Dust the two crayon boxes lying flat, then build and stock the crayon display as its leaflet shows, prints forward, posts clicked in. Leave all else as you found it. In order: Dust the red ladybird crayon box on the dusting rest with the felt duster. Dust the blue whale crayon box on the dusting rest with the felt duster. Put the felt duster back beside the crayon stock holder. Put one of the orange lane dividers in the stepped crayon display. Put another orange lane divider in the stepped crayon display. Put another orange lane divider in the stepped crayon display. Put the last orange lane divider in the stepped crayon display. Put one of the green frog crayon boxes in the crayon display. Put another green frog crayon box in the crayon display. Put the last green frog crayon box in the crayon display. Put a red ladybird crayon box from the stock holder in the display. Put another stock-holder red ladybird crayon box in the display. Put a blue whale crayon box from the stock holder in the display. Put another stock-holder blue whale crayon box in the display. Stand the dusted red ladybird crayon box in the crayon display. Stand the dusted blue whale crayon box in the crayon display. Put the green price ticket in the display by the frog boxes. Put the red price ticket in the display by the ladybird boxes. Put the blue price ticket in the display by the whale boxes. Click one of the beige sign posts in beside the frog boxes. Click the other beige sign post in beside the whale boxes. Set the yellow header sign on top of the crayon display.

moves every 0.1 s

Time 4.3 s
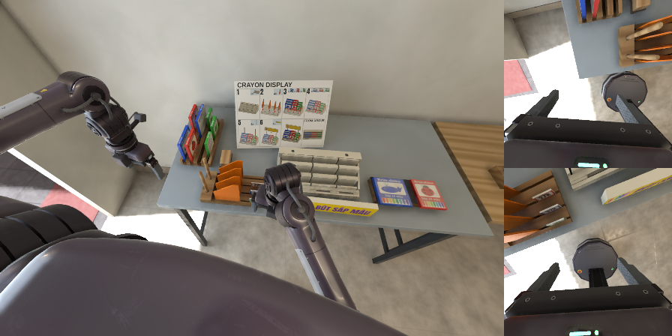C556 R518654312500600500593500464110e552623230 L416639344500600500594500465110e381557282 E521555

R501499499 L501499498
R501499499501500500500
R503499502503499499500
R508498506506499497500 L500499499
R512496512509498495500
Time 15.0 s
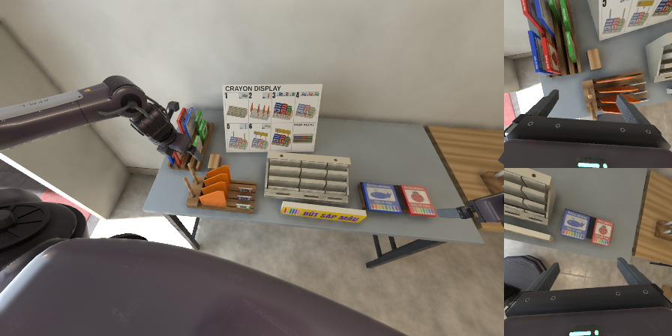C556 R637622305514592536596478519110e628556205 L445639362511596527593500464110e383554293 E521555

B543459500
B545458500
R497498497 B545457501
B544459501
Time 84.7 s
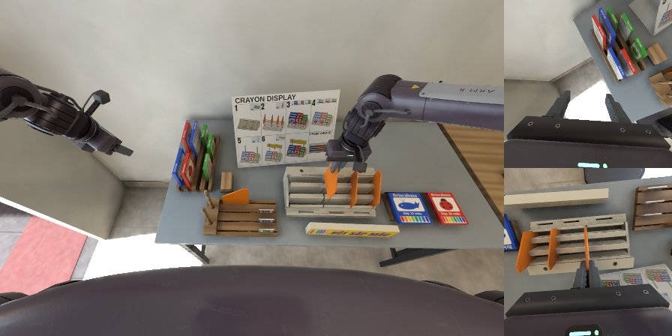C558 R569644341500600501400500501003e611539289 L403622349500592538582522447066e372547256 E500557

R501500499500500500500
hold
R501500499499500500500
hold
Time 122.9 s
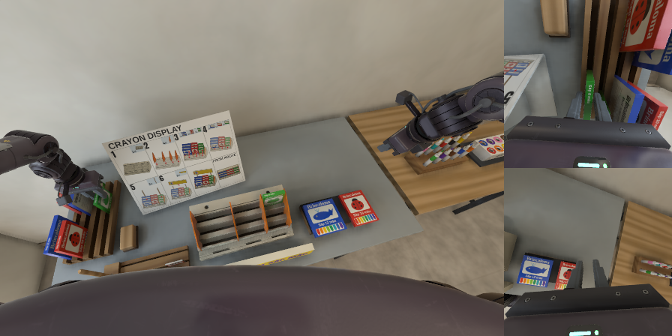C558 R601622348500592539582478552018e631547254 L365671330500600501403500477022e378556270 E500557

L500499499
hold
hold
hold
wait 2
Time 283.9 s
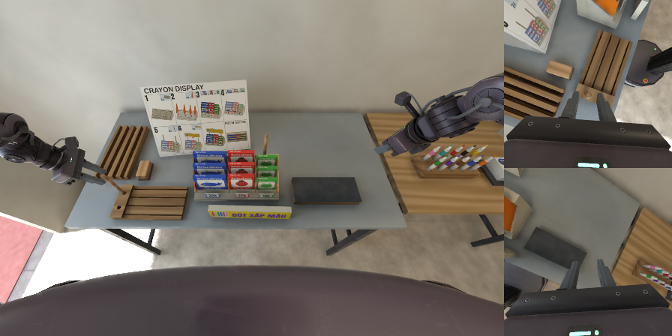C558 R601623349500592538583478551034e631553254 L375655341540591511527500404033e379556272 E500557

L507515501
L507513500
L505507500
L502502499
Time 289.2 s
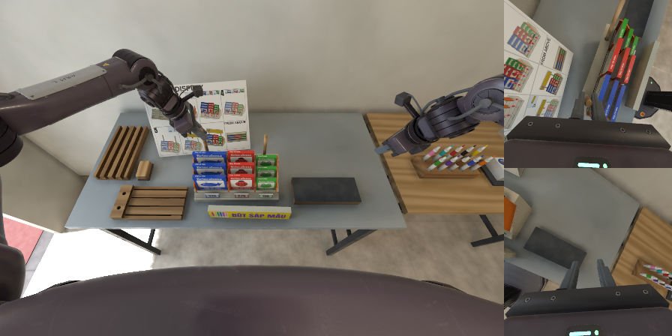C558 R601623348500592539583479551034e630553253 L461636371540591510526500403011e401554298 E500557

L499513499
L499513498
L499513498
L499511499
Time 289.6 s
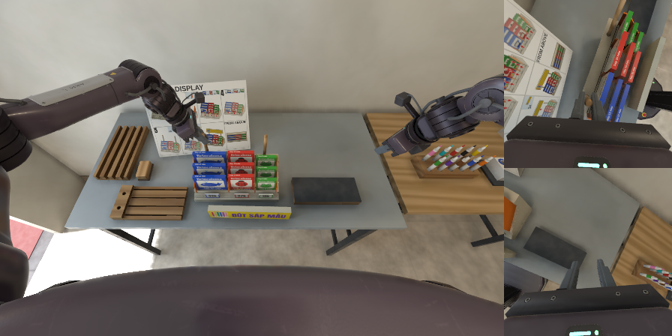C558 R601623348500592538583479551034e630553253 L461641371540591511526500403011e402557298 E500557

L499509499500499500500
L499510498
L499514498
L498513498
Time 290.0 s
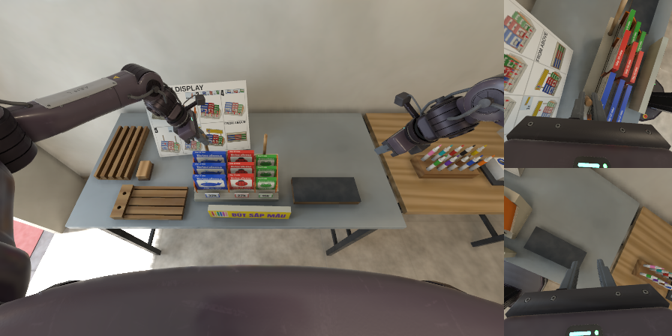C558 R601623349500592539583478551034e630553255 L461644372540591511527500404012e402558300 E500557

hold
L499506498
L499502498
L499499498
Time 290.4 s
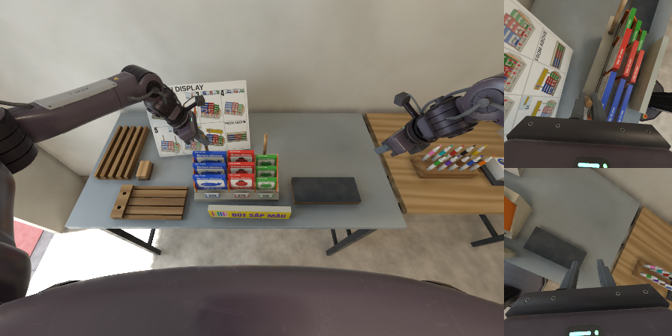C558 R601624349500592538583479551034e630553255 L461644372540591511527500404011e402558299 E500557

L499496498
hold
L500495498
hold
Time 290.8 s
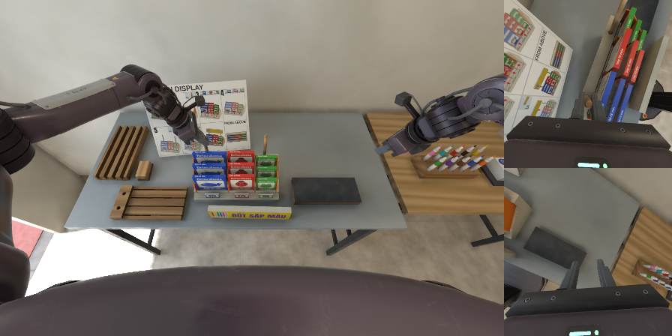C558 R601623348500592538583479551034e631553253 L461644370540591511527500404011e402558298 E500557

hold
L500497498500500501519
hold
L499498498
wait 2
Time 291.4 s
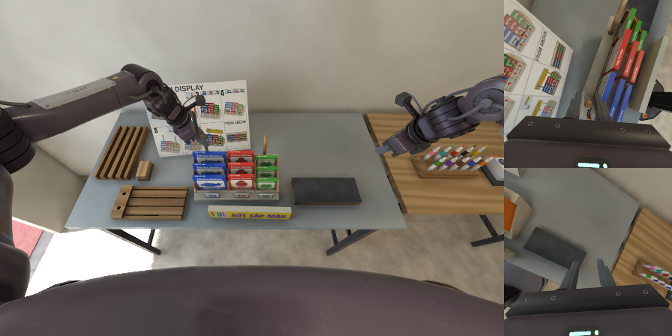C558 R601623348500592539583478551034e630553253 L461644371539591511527500404029e402558298 E500557

L499500498
hold
hold
hold
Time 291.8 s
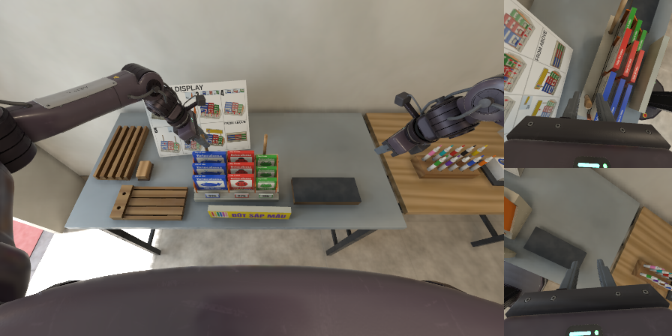C558 R601623348500592538583479551034e630553253 L461644371539591511527500404030e402557299 E500557

hold
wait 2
L494488497
L490477496
L490470496e493484498
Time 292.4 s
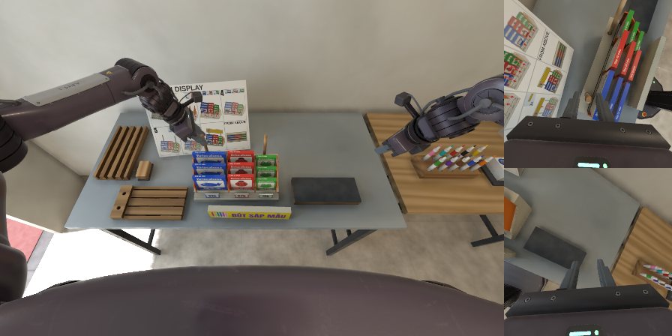C558 R601623348500592538583479551034e630553253 L459640371539591511527500404030e400555297 E500557

L494469495500501500510
L502472491500501501500
L513478485499502502500
L525489473498504506500
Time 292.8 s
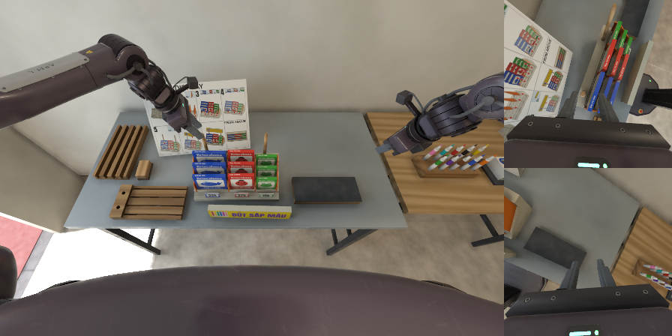C558 R601622348500592539583478551034e631552254 L460626367538592510525500403040e397548296 E500557

L536499463498506508500
L540510459498507509500
L539517459499507510500
L538522460499507510500e529503518
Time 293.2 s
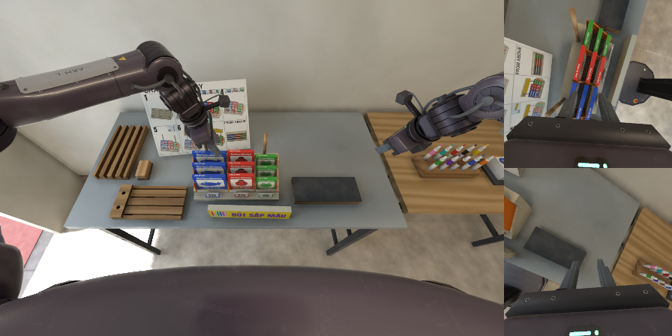C558 R601622348500592538583479551034e630552254 L475629352527596505517501401040e403548300 E500557

L537524461499507509500
L536525461499507509500
L536525460499507509500
L535523462499506509500
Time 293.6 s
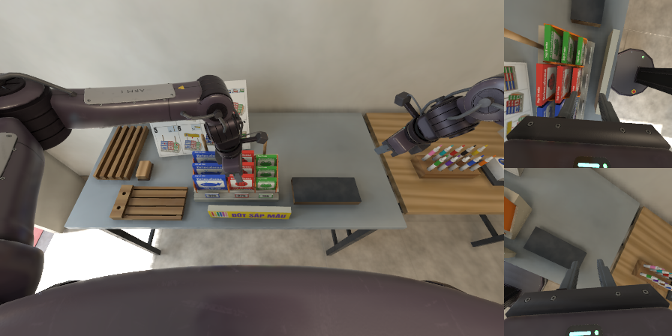C558 R601623348500592538583479551034e630553254 L494642333511599501505501400040e419553308 E500557

L533522465499505508500e549503513
L527518472500505506500e544498509
L519512479500504505500e535500505
L509506487e519501502
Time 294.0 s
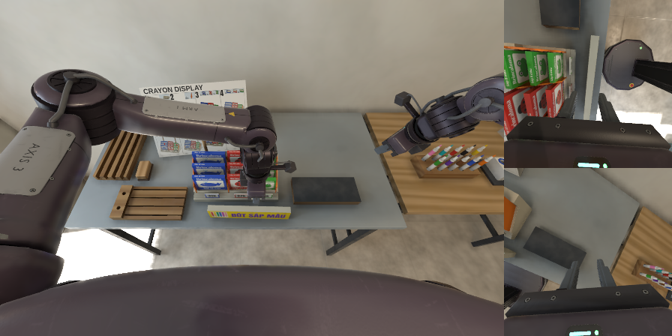C558 R601623348500592539583479551034e630553254 L506650320500600500497500400040e437554312 E500557

hold
L498500499
hold
hold
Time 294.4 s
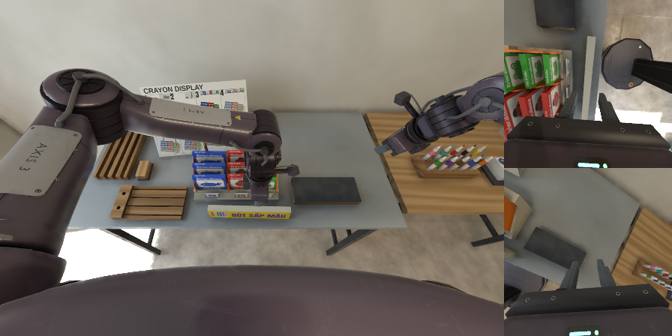C558 R600623348500592539583478551034e630553254 L507651319500600500497500400040e439554312 E500557

L500499499
hold
hold
L494514499
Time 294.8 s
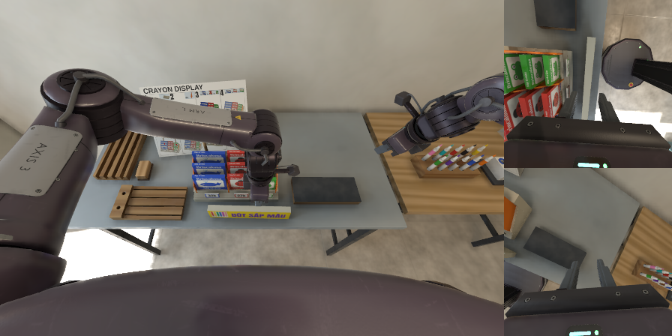C558 R601623348500592539583479551034e630553254 L507651319500600500497500400040e438554312 E500557

L489529499
L486538499
L486539500
L489534499
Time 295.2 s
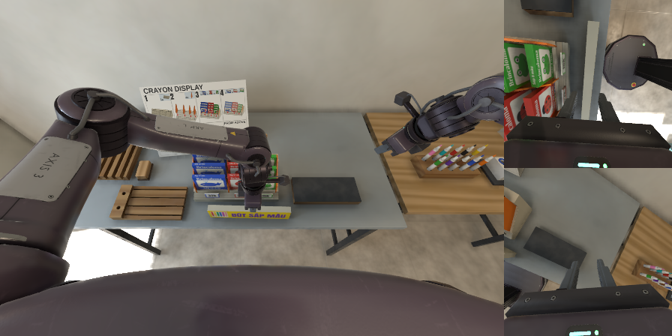C558 R601623348500592538583479551034e630553254 L503664320500600500497500400040e437562311 E500557

L492527498501500500496
L496521498
L498518499
L499518499e509507499
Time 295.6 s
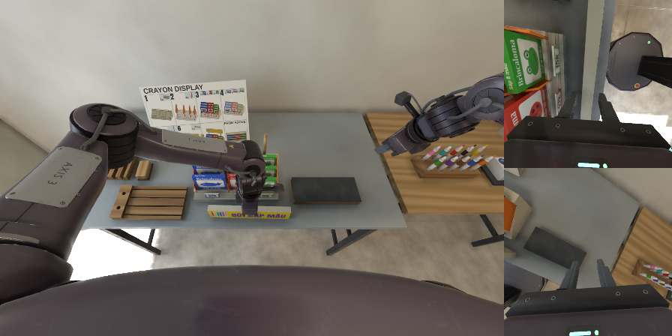C558 R601623348500592539583479551034e630553254 L500677319500600500497500400040e437568310 E500557

L499517500e509506499
L499510499e503507498
Le501504499
hold
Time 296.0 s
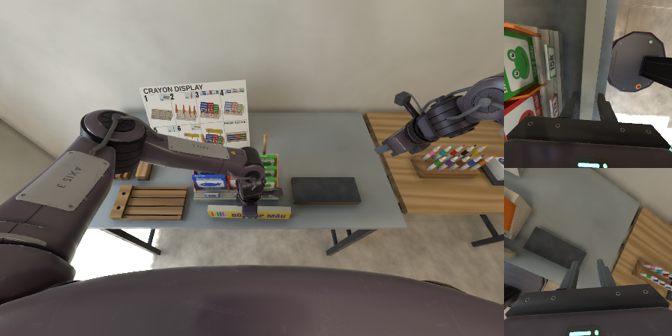C558 R601623348500592538583479551034e630553254 L500682319500600500497500400036e439570309 E500557

L499498500500500500464
L499499499
hold
hold
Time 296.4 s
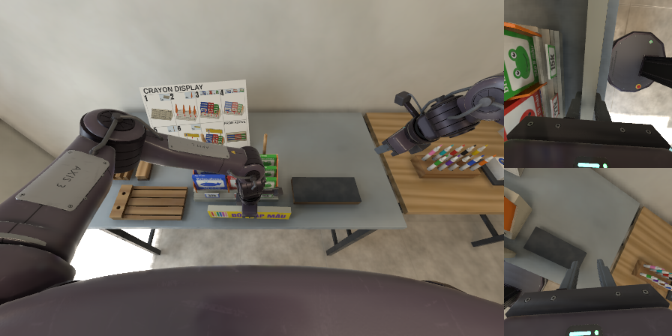C558 R601623348500592539583479551034e630553254 L500682319500600500497500400022e439570309 E500557

hold
hold
L499482499
L499464499
L499454500
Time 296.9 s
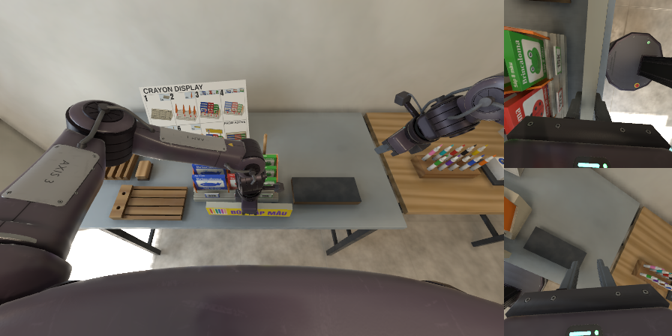C558 R601623348500592538583479551034e630553254 L500672319500600500497500400022e437566310 E500557

L499451499e492473504
L498451504e492472503
L496452511e493472502
L491455527e495472502
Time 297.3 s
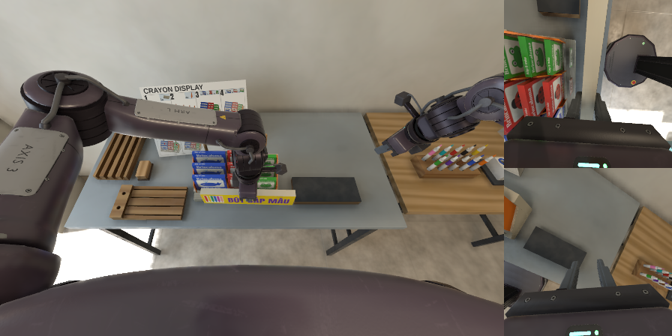C558 R601623348500592538583479551034e630553254 L499653322500600501497501400022e432554312 E500557

L488457541500499500500e497464500
L486459549e504461499
L485461552500499500500e510464498
L485462553e513473498
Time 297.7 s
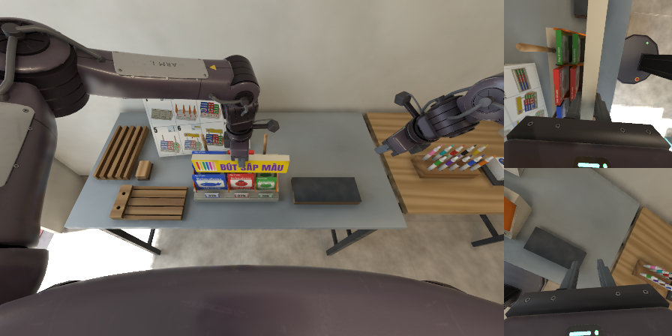C558 R601623348500592538583479551034e630553254 L494635343500600500498500400022e433538311 E500557

L485462552e517481499
L485464549501499500500e522486500
L487469544e529486499
L490484530e527493500
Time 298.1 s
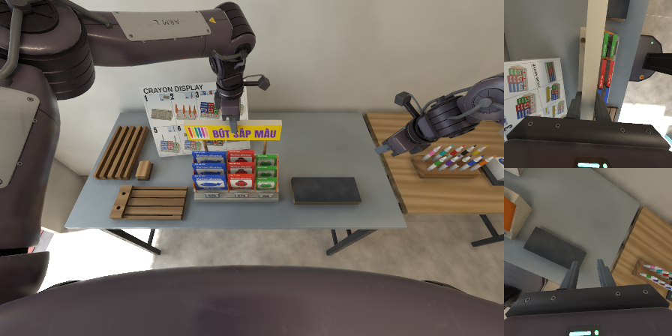C558 R601623348500592538583479551034e630552253 L488619367500600500499500400022e441530310 E500557

L494497517
L497503506
hold
L498500498
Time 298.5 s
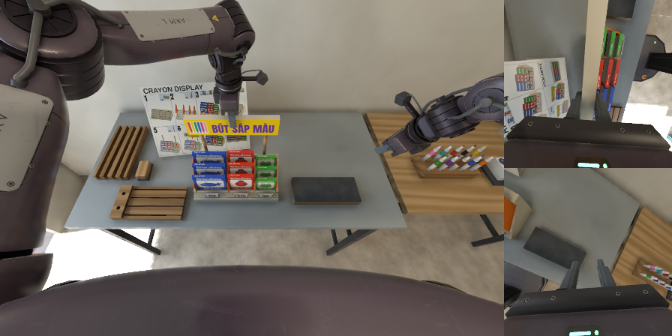C558 R601623348500592539583479551034e630552253 L487620370500600501499501400022e444530310 E500557

hold
hold
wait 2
L498500497
hold
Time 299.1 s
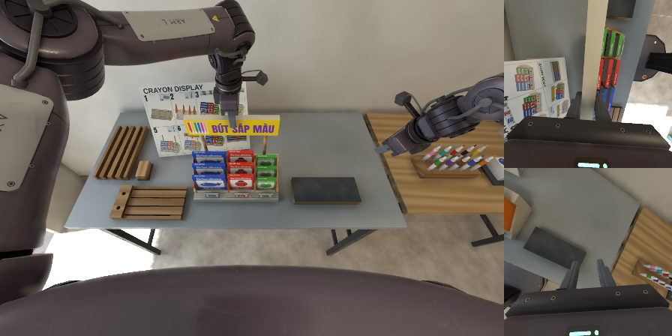C558 R601623348500592538583479551034e630553253 L487620370500600501499501400022e444530310 E500557

hold
hold
hold
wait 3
L498502499499500500500
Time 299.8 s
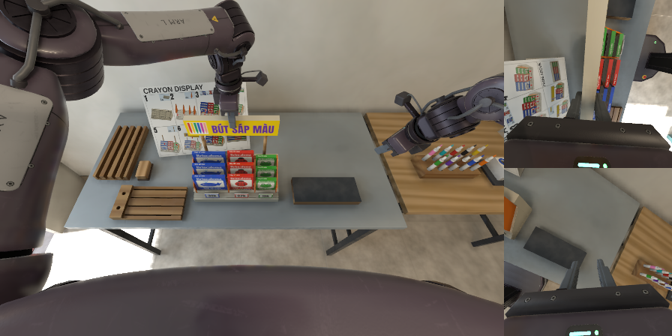C558 R601623348500592538583479551034e630553253 L487620370500600500499500400022e444530310 E500557

L498505499
L498507498
L498507498
L499509498
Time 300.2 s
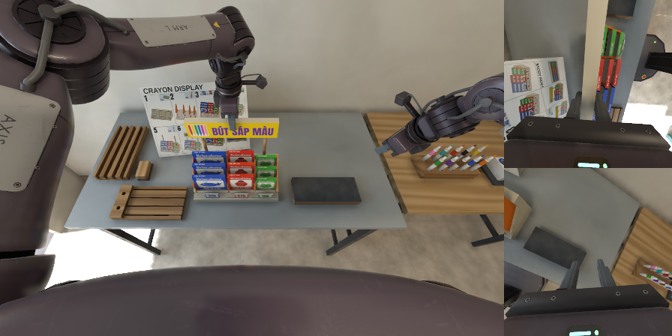C558 R601623348500592538583479551034e630553253 L486623370500600499499499400022e445532310 E500557

L498511498
L498511498
L498509499
L498505498
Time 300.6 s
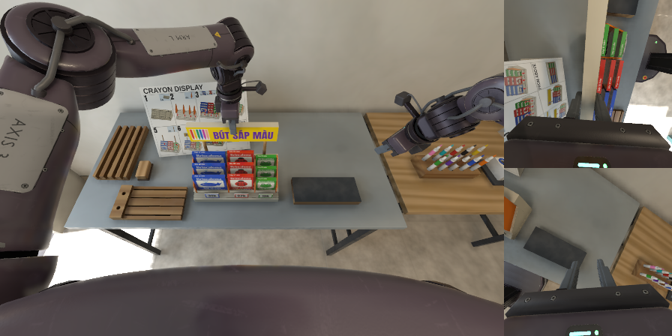C558 R601623348500592538583479551034e630553253 L487628370500600499499499400022e445535311 E500557

hold
hold
hold
L499499499500500500500
hold
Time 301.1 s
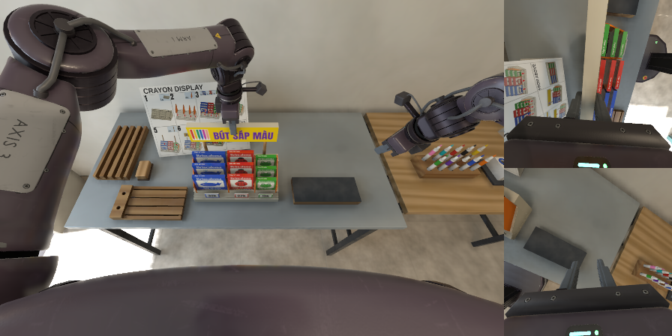C558 R601623348500592538583479551034e630553254 L487628370500600499500499400022e445535311 E500557

L498499498
hold
L498499498500500500518
hold
hold
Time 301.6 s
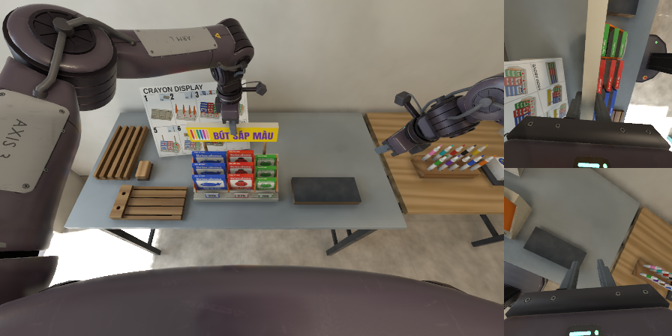C558 R601623348500592538583479551034e630553253 L487628370500600499499499400022e445535311 E500557

hold
hold
hold
hold
hold
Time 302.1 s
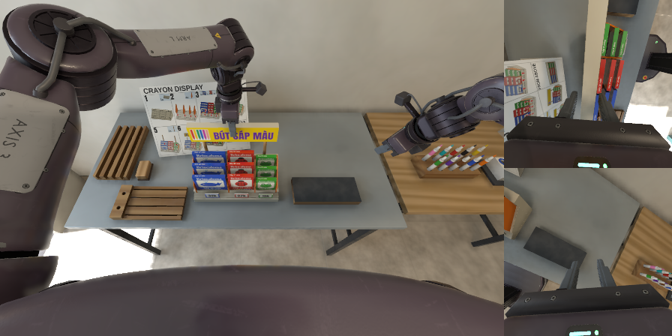C558 R601623348500592539583479551034e630553253 L487628370500600499499499400040e445535311 E500557

L499489498
L497478498500500500540
L486476494500500500540
L473481490500500500540
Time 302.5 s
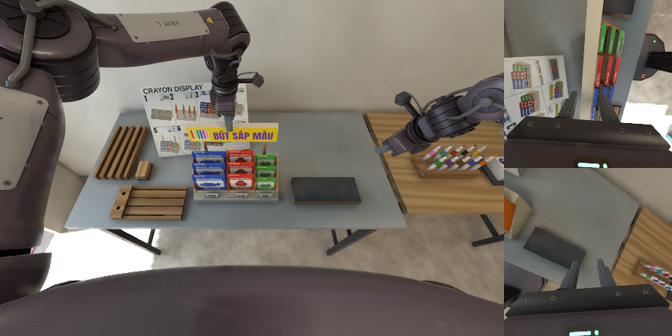C558 R600623348500592539583479551034e629553253 L482620369500600500499500400044e441531310 E500557

L458485487500500500540
L447488484500500500538
L444490482e454489485
L445490482e459489482
